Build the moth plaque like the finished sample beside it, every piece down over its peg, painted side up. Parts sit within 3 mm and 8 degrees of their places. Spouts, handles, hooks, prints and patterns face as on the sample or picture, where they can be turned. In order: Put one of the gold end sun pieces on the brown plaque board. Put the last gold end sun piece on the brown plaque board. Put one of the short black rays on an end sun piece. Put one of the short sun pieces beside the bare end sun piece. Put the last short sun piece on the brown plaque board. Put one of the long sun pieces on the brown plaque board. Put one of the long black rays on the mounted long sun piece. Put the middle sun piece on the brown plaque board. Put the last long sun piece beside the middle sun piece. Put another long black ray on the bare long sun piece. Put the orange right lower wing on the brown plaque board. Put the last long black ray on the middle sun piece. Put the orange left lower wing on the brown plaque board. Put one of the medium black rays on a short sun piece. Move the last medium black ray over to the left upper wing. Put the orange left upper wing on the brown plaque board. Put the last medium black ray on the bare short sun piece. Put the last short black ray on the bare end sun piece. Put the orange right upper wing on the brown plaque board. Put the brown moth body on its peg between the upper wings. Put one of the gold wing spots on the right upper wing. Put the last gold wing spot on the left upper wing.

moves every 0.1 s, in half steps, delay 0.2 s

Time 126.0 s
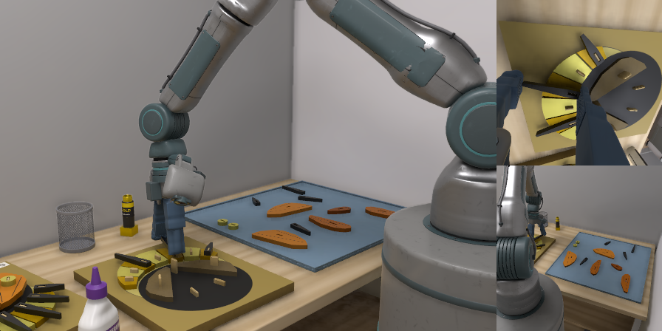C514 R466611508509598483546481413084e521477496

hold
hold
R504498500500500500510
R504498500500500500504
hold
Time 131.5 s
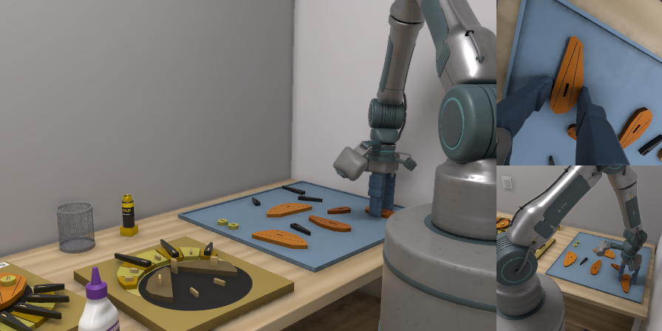C514 R582619588495600493437491423046e590471545

hold
hold
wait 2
R495492492500496500500
R491486485500490500500
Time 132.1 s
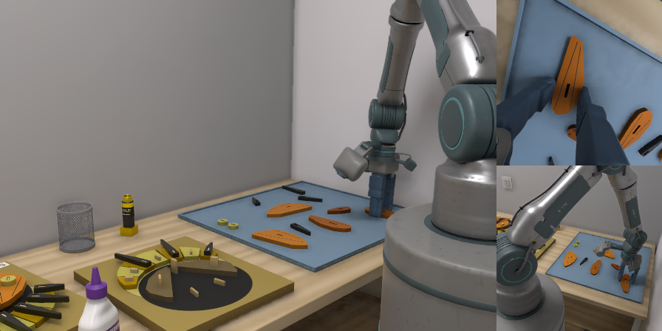C514 R582619588495600493437491423041e590472545

R477476466500476500500
R463468443500458500500
R444460417500438500500
R432456400500424500500
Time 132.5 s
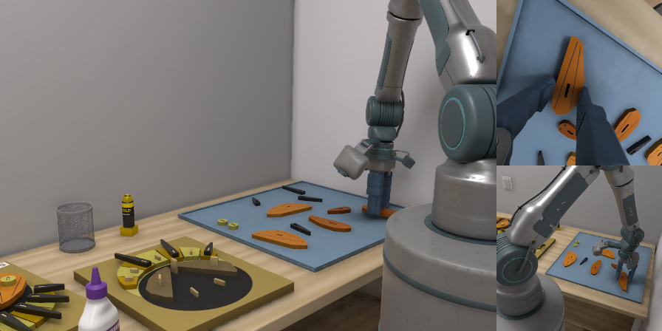C514 R578615582496600492451491414041e587467541

R424458391500416500500
R421462389500412500500
R421470389498410500500
R422478393498410500500
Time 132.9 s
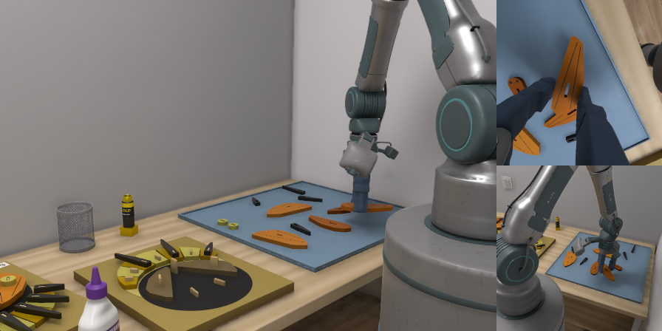C514 R562606560501600493512493401041e577457527

R420488395498410500500
R418494397498410500500
R416498399498410500500
R415498401498410500500
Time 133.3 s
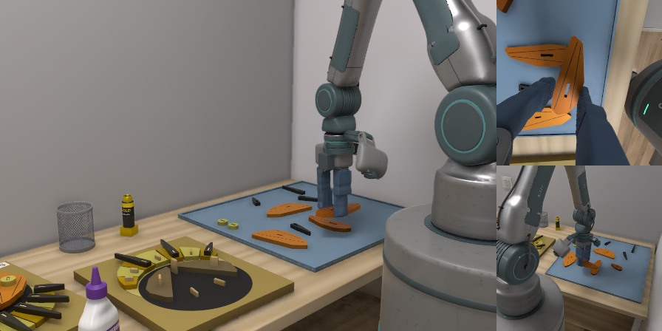C514 R546604539506600494568492427041e566453514

R415498401498410502500
R413498404498410502500
R411498404498412502500
R407498404498412500500
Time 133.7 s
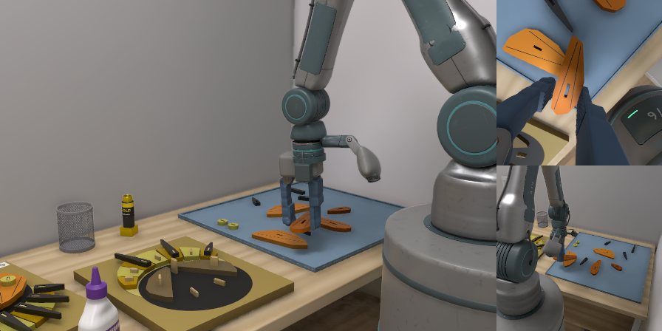C514 R531604523508600498596491473041e555452502

R403498405498410500500
R401498405498410502500
R401500407498412502500
R407504410498418502500
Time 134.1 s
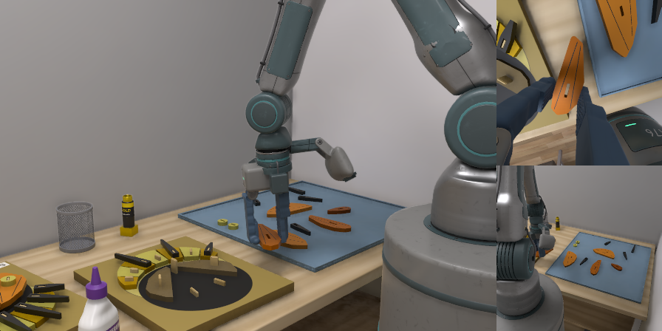C514 R510604502508600504591491541041e544453488

R421510423498430502500
R438518439498446502500
R460524463498466502500
R480526482498482502500
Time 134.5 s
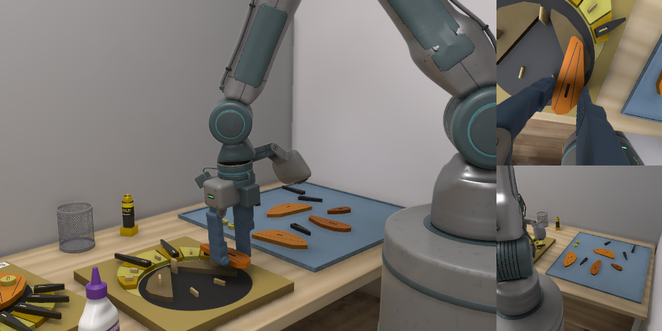C514 R495607488506600506564491576041e536457478

R493520495
R500512498
R502504500
hold
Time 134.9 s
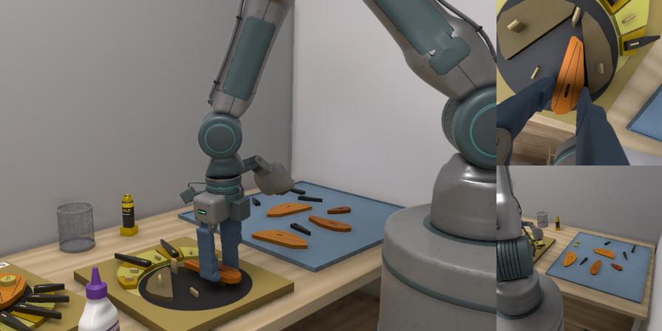C514 R493611487505600506560492579041e532461477

hold
R502500500
R504502498502500498500
R504506498
R504504498
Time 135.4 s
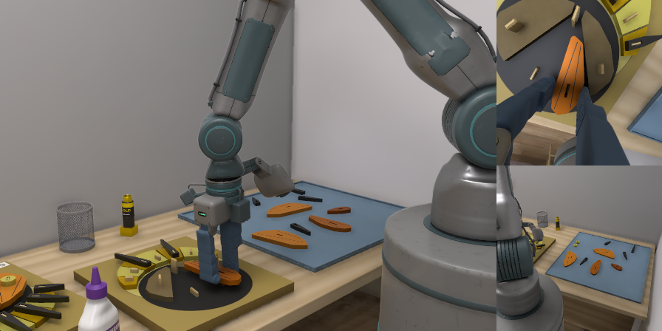C514 R493612487506600506560492579041e531461477

R504502500
R504500500
R502502500
R502502500
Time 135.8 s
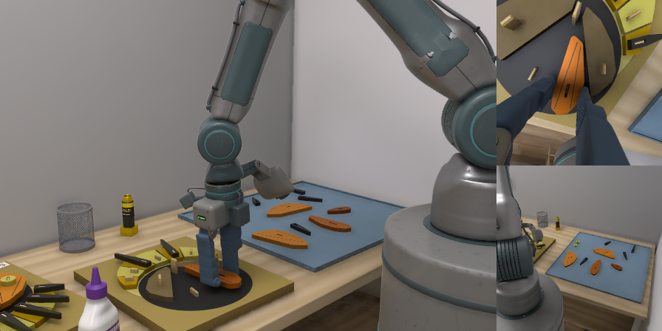C514 R494613487506600507560491579041e530462477

R502502500
R504502500
R502504500
R502504500
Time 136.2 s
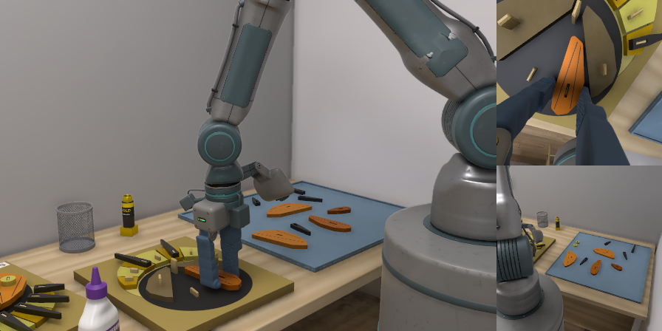C514 R494614487506600507560491579041e529463477

R502504500
hold
hold
hold
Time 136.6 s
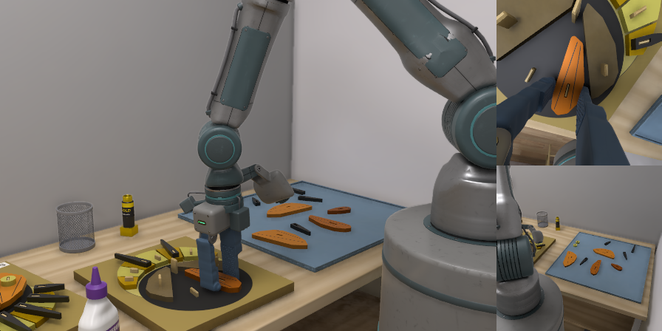C514 R494615487506600507560491579041e528464477

R502498500500500500510
R502498500500500500504
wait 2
R504498498
hold
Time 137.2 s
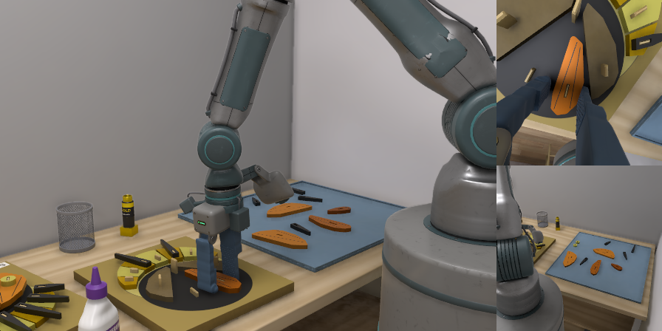C514 R494615487506600506560491579045e528464478

hold
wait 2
R502494500
R502490500
R504482500
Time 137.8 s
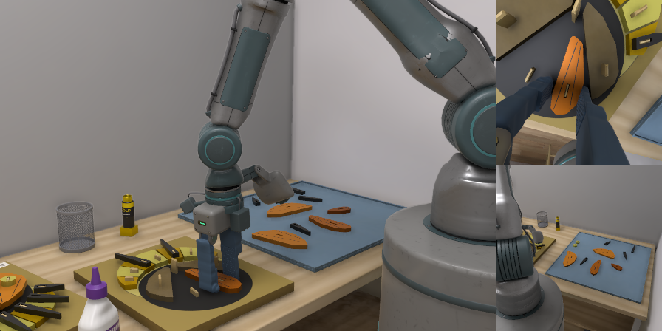C514 R494615487506600506560491579045e528464477

R504474502
R507468509500502500500
R510464523500508500500
R518466547502516500503
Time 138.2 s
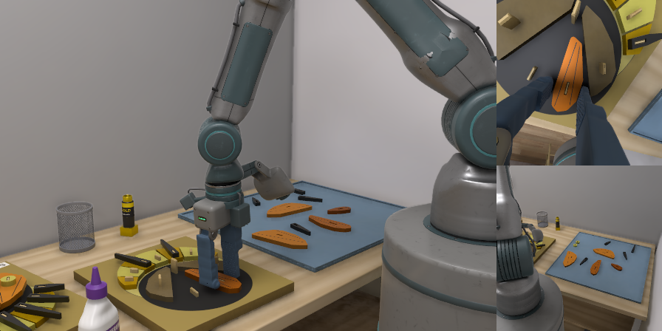C514 R494612487506600507560491579045e532461478

R527472574502524500500
R535482595502528500508
R538490607502534498500
R541494613502536498505
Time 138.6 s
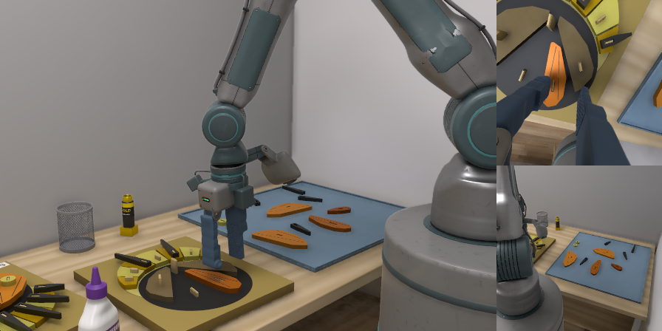C514 R498606498507600506570491571052e537457485

R541498613502536498500
R543498613502536498505
R543498613504536498500
R541496613504536498506
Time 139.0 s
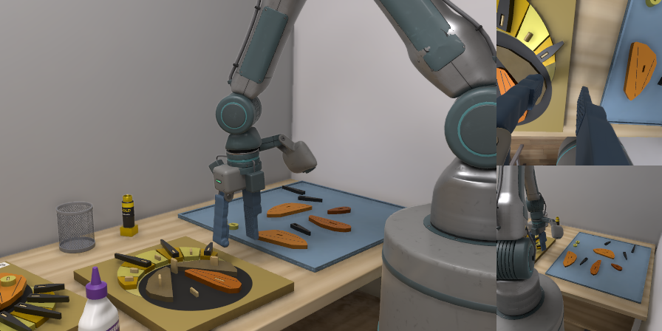C514 R505605520510599504584490553063e541458498

R540498611504536498500
R540498611502538498505
R540498609502538498500
R538496609502536498505
